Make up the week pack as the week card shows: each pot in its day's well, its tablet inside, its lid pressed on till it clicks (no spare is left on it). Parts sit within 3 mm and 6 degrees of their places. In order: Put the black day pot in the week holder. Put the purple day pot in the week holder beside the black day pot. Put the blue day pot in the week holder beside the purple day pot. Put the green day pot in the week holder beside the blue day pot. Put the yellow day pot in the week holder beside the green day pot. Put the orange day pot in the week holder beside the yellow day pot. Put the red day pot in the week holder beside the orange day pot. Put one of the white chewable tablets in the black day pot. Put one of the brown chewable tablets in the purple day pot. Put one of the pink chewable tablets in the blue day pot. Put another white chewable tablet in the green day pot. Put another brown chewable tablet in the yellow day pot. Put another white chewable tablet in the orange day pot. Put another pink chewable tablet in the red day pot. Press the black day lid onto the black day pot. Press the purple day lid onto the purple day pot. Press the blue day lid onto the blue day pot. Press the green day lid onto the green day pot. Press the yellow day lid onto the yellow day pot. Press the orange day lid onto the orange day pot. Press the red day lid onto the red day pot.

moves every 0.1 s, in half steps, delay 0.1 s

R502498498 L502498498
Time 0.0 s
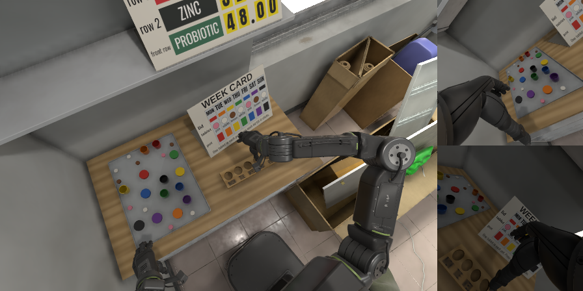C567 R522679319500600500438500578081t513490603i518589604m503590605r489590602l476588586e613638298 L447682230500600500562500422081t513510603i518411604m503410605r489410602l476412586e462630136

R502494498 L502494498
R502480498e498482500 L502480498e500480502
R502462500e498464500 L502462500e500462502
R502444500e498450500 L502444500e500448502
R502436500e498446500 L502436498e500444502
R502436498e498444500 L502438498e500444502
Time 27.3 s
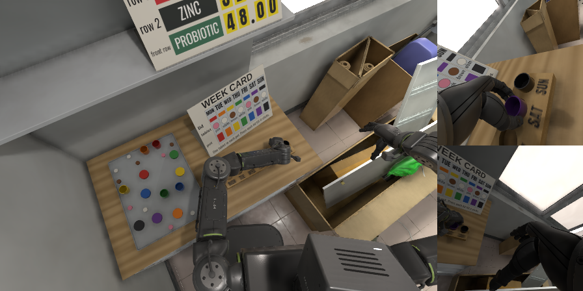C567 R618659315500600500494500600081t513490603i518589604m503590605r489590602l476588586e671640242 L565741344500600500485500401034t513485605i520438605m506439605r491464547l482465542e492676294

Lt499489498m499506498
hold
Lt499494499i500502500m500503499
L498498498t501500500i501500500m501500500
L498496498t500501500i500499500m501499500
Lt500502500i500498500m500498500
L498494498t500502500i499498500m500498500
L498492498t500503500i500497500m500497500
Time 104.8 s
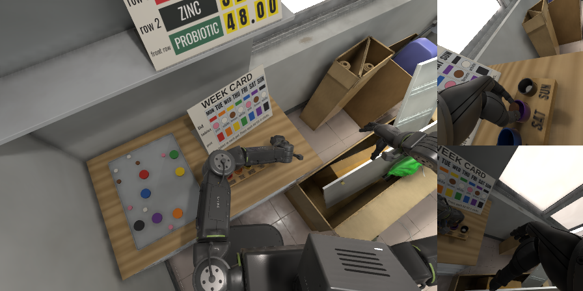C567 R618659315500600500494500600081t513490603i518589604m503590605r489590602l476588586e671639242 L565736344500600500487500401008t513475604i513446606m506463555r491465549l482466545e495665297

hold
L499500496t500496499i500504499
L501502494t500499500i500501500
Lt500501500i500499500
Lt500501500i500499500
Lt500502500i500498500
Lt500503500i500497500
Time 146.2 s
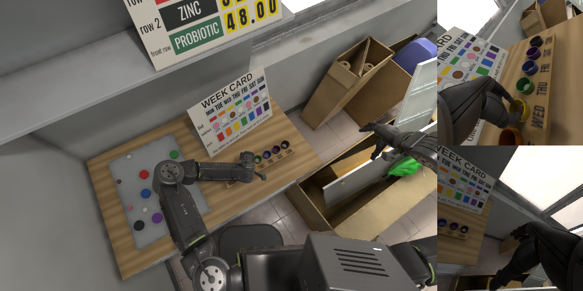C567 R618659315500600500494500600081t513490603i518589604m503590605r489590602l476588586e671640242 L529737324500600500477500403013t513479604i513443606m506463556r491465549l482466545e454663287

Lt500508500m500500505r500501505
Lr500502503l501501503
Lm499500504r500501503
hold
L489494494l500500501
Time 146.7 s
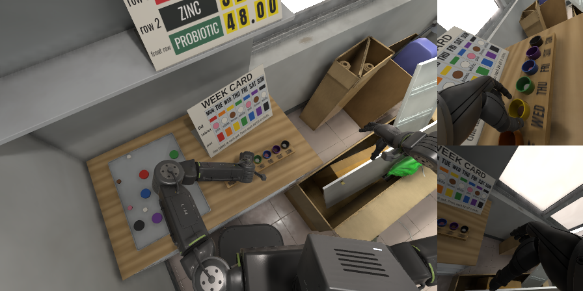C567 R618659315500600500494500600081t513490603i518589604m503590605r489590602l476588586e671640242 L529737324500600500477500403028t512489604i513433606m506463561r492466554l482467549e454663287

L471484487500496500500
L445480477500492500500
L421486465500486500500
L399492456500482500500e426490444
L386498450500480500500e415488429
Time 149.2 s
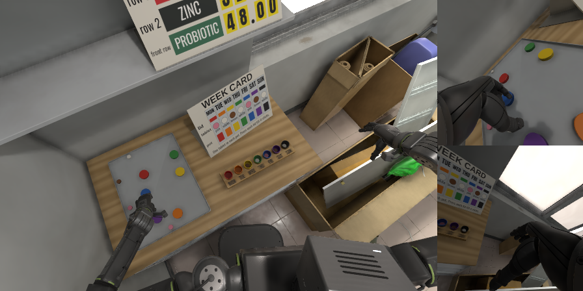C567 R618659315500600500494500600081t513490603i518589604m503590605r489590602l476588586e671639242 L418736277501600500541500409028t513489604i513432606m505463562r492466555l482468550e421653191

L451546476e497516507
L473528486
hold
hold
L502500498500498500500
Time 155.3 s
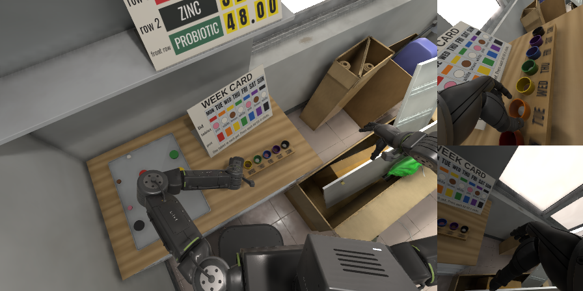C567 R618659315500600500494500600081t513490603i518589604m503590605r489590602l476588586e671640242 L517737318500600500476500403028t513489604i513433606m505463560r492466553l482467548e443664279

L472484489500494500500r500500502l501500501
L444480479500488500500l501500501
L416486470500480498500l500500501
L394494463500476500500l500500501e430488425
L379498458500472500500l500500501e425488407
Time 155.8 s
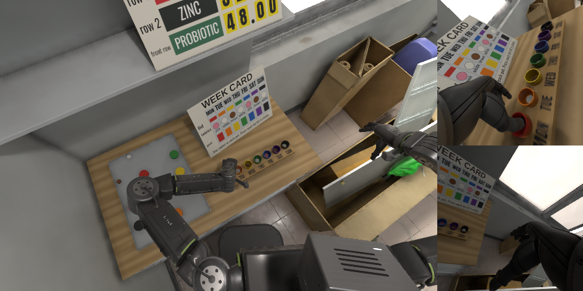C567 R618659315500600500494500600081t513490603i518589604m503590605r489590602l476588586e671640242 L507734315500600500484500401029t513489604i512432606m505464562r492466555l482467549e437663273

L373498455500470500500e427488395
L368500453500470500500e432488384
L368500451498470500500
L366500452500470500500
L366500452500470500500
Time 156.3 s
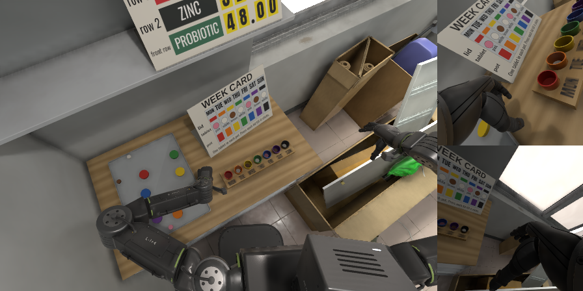C567 R618659315500600500494500600081t513490603i518589604m503590605r489590602l476588586e671640242 L481734305501600500505500400029t513489604i512432606m505464562r492466555l482467550e421660251

L366500454500470502500
L368500453498470502500
L368500453498468502500
L368500453500468500500
L366498452500470500500
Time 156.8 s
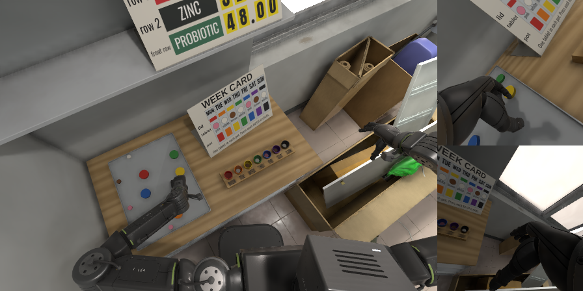C567 R618659315500600500494500600081t513490603i518589604m503590605r489590602l476588586e671640242 L453734296500600500527500404029t513489604i512432606m505464562r492466555l482467550e415659223

L368498451500470500500e514494400
L366498454500470502500e516496412
L368500453500468502500
L368500453500468502500
L368500451500470502500
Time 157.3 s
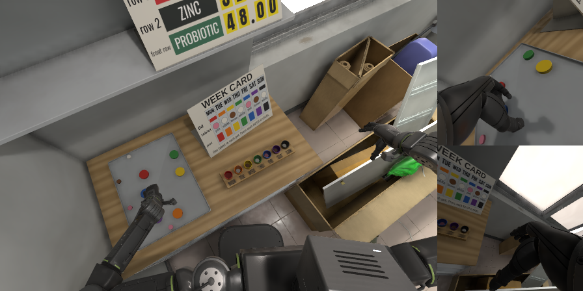C567 R618659315500600500494500600081t513490603i518589604m503590605r489590602l476588586e671639242 L425734287501600500547500412029t513489604i512432606m505464562r492466555l482467550e417657202

L366498452500470500500
L373508455500470500500e510496474
L381526457500472502500e503502493
L399542464500476502500e499510506
L422552471500482502500
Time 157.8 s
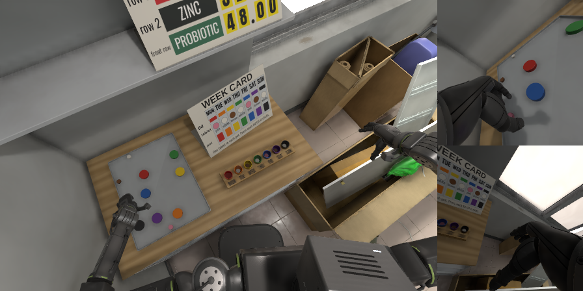C567 R618659315500600500494500600081t513490603i518589604m503590605r489590602l476588586e671639242 L398737277501600500565500424029t513489604i512432606m505464562r492466555l482467550e420655194

L448546480500488502500
L474530488
hold
hold
hold
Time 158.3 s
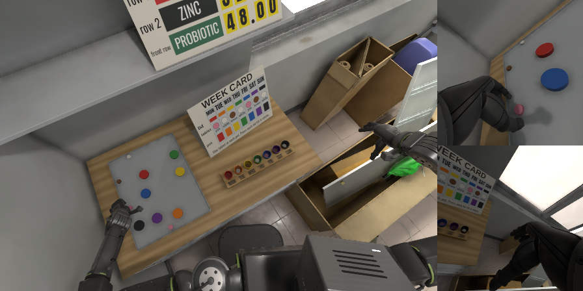C567 R618659315500600500494500600081t513490603i518589604m503590605r489590602l476588586e671639242 L389744274500600500570500428029t513489604i512432606m505464562r492466555l482467550e419657197

hold
hold
hold
L504498501
hold
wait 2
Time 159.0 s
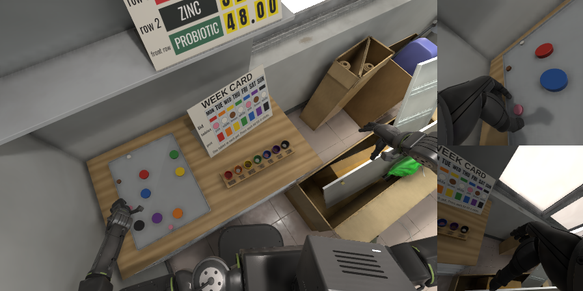C567 R618659315500600500494500600081t513490603i518589604m503590605r489590602l476588586e671639242 L390744275500600500570500428029t513489604i512432606m505464562r492466555l482467550e419657197

hold
L500512498t500494500i500505500
L499524496t500489500i500511500
L500526498t499488500i500513500
L500518498t500489500i500507500
L500508498t500497500i500507500
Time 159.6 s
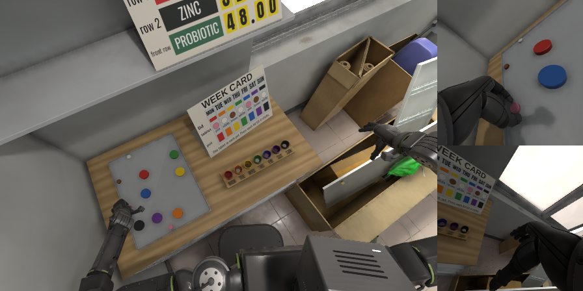C567 R618659315500600500494500600081t513490603i518589604m503590605r489590602l476588586e671639242 L390748275500600500570500428013t513479605i513443606m505464562r492466555l482467550e418658199

Lt500497500
Lt500499499i501505499
Lt501494498i502509497m500500499r500500499l500500499
Lt501491497i502513496m500500497r500500497l501500498
Lt501490497
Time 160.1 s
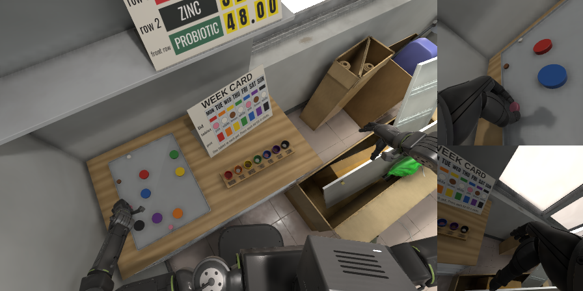C567 R618659315500600500494500600081t513490603i518589604m503590605r489590602l476588586e671639242 L390748275500600501570501428008t513476604i513446605m505464562r492466555l482467549e418658199

L502496498t501490497m500500497l501500498
L504488497t501489497i502512496m500500497r500500498l500500498
L521464503498504500500r500500498
L542442511500508500500m500500497r500500498l500500498
L570430521500516500500r500500498
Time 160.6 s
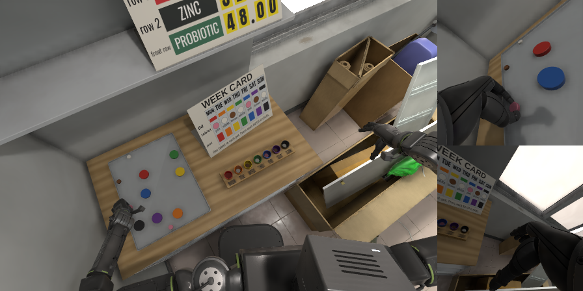C567 R617659315500600500494500600081t513490603i518589604m503590605r489590602l476588586e671639242 L391745275500600500569500428008t513476604i513447605m505463557r492466551l482467546e418657198

L594434527500522500500
L613454534500526500500i501511497m500500498r500500498l500499498e503496493
L624476538500528498500e496504513
L631490541500530498500e491508530
L633498540500530498500m500499498r500499499l500499499e487508543
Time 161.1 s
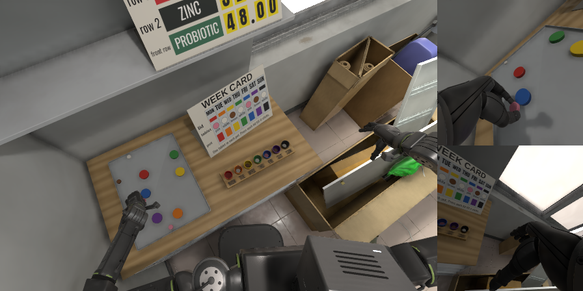C567 R618659315500600500494500600081t513490603i518589604m503590605r489590602l476588586e671639242 L412735282499600500557500418008t513475604i513447605m505463554r492466549l482466544e419656195

L635500540500530498500e485508553
L632500538500530500500e485510565
L633498540500530500500
L633498540500530498500r499499499
L635498540500530498500
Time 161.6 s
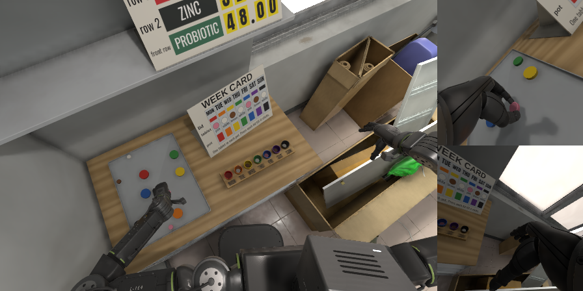C567 R618659315500600500494500600081t513490603i518589604m503590605r489590602l476588586e671639242 L440735291499600500538500407008t513475604i513447605m505462553r492466548l482465543e416658207

L634498538502530498500
L634498538502530500500
L632498538502530498500
L632498538500530498500e525508634
L632500538500530498500e538508638
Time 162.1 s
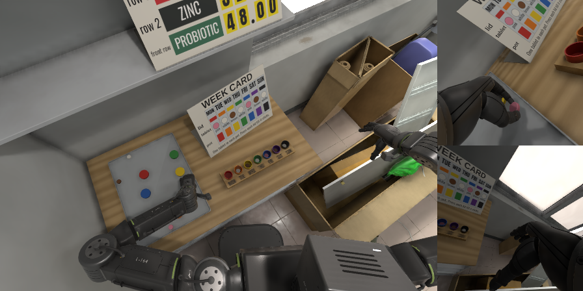C567 R618659315500600500494500600081t513490603i518589604m503590605r489590602l476588586e671639242 L467735299500600500517500401008t513475604i513447605m505462553r491465547l482465543e416659231

L633498540500530500500e548506638
L630498539500530500500e559510630
L626498536500528500500e565508621
L613500532502526498500e564508601
L591504525502522498500
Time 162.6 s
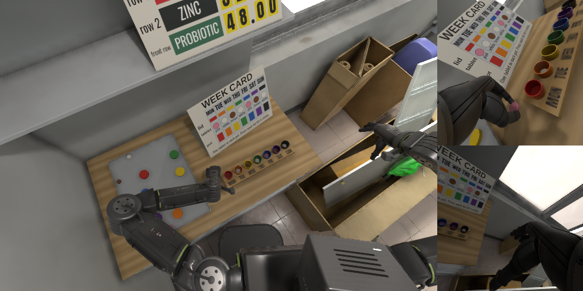C567 R618659315500600500494500600081t513490603i518589604m503590605r489590602l476588586e671639242 L495735308499600499496499400008t513475604i513447605m505462553r491465547l482465543e426661259

L566506519502516498500
L538506510
hold
L504500499500502500500
hold
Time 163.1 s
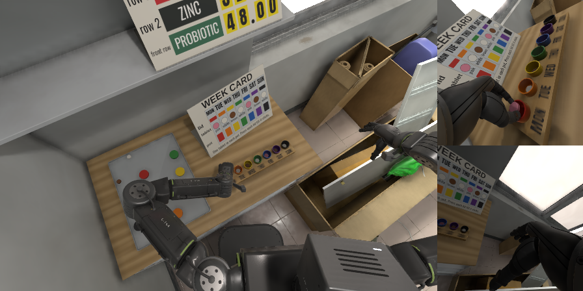C567 R618659315500600500494500600081t513490603i518589604m503590605r489590602l476588586e671640242 L506736311500600500487500401008t513475604i513447605m505462553r491465547l482465543e434663270

hold
L500500498
L500502498t501494499i501506499
L497504496t500501500i500501500
L497504496i500499500
Lt500502500i500499500
L497502496t500502500i500498500
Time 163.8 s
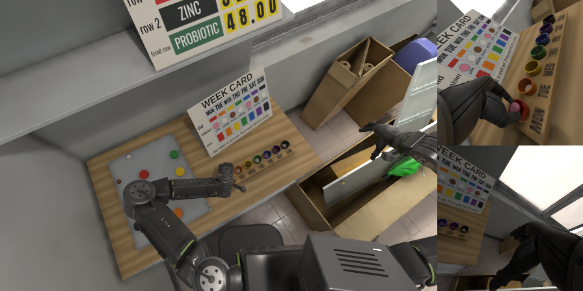C567 R618659315500600500494500600081t513490603i518589604m503590605r489590602l476588586e671640242 L505737311500600500487500401011t513477604i513446606m505462553r491465547l482465543e434663271

Lt500503500i500497500
Lt500508500i500491499m500501504r500501503l500500501
Lt500511500i500488499l500502505
Lt500508500m500500505r500502504l500501503
Lm500500505r500501505
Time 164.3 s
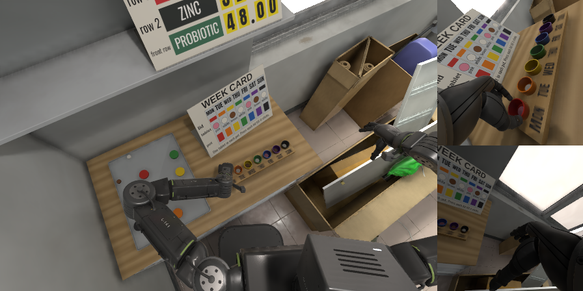C567 R618659315500600500494500600081t513490603i518589604m503590605r489590602l476588586e671640242 L505737311500600500487500401024t513486604i513436605m505463556r491466550l482466546e434663270

Lm500500505r500500504l501501502
Lt500501500m500500504l501501503
hold
L498498498r500500501
Lr500500501l500500501
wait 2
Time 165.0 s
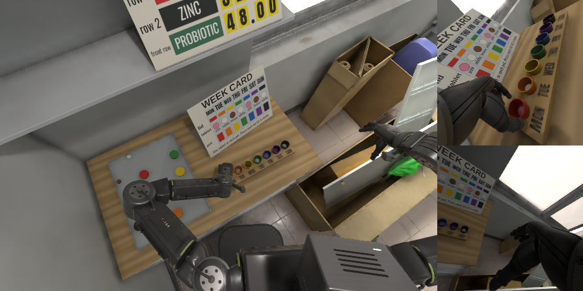C567 R618659315500600500494500600081t513490603i518589604m503590605r489590602l476588586e671640242 L505737311500600500487500401029t513489604i513432605m505463562r491466555l482467550e434663270

L497492482492500501500
L496488466486500502500
L495490458
L496498462492500501500
L496520474
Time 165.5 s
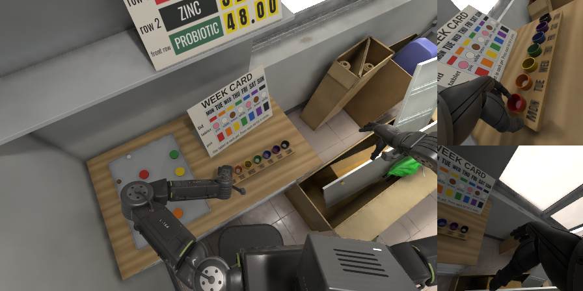C567 R618659315500600500494500600081t513490603i518589604m503590605r489590602l476588586e671640242 L505735306499600494487494401029t513489604i513432605m505463562r491466555l482467550e433662269

L498540486e507518505
L499542494
L500530498
L500514500
L499504504
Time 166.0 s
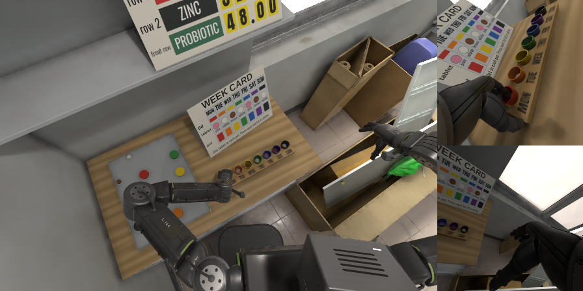C567 R618659315500600500494500600081t513490603i518589604m503590605r489590602l476588586e671640242 L504742304499600493486493401029t513489604i513432605m505463562r491466555l482467550e434665269

hold
L498498502i500499501
L500482500
L500464500
L501456508
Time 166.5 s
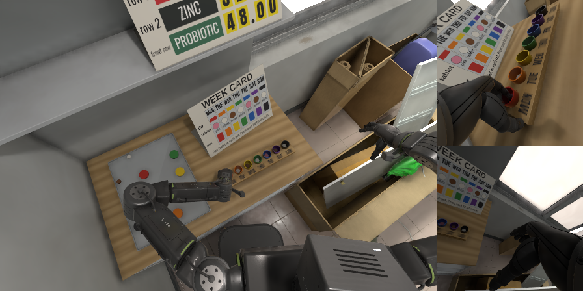C567 R618659315500600500494500600081t513490603i518589604m503590605r489590602l476588586e671640242 L504741305499600493487493401029t513489604i513432606m505463562r491466555l482467550e434665270

L501460518502500500500
L503472528508500499500
L504482534514500498500
L504490526
L502496514508500499500e507498507
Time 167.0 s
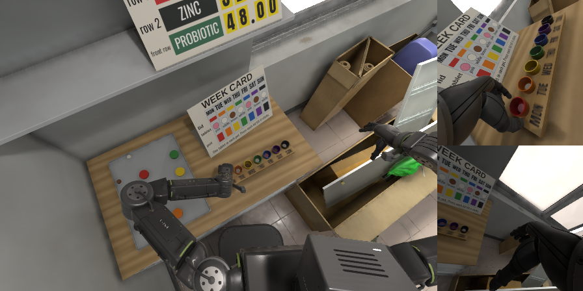C567 R618659315500600500494500600081t513490603i518589604m503590605r489590602l476588586e671640242 L505734310500600497486497401029t513489604i513432606m505463562r491466555l482467550e433662270

hold
hold
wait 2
Lt500501500i500499500m500500501
Lt500505501i501494501m499500510
Lt500513501i504487501m499490528
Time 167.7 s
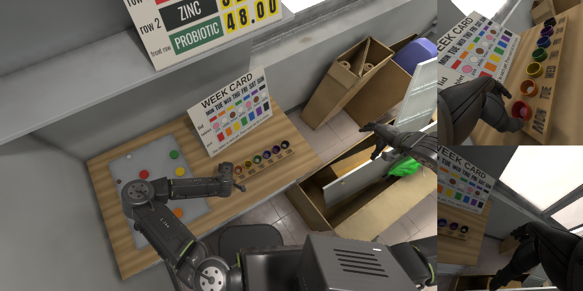C567 R618659315500600500494500600081t513490603i518589604m503590605r489590602l476588586e671640242 L505734311500600500487500401029t513489604i513432606m505463562r491466555l482467550e434661270

Lt500518500i506485500m499465540
Lt500516498i504487498m500454533
Lt500510498i504492498m501458516
Lm501475502
hold
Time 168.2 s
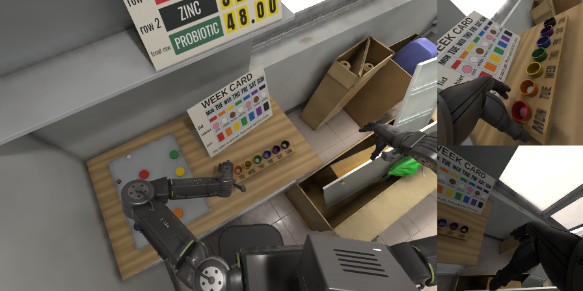C567 R618659315500600500494500600081t513490603i518589604m503590605r489590602l476588586e671640242 L505734311500600500487500401079t513509604i518413605m504421606r491466555l482467550e434661270

hold
L480494487500496500500t500495501i500506501m500506500
L458490477500490500500t500489501i500511501m500511500
L429490461500484500500t500495502i500503501m500504500
L408494449500478500500t500491502i500503500m500504500r500500499l500499499
